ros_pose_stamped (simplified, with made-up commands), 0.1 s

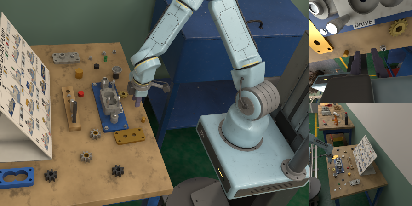R 416 -171 50, 0 0 -100, 0 -100 0, 24. Camera 821 788 1071, -32 -65 -69, -94 28 17
pose: {position: {x: 0.4155, y: -0.1705, z: 0.0503}, orientation: {x: 1.000, y: 0.000, z: 0.001, w: 0.000}}
gripper: {position: 0.0238}

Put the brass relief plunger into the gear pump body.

pose: {position: {x: 0.4128, y: -0.1639, z: 0.0503}, orientation: {x: 1.000, y: 0.000, z: 0.001, w: 0.000}}
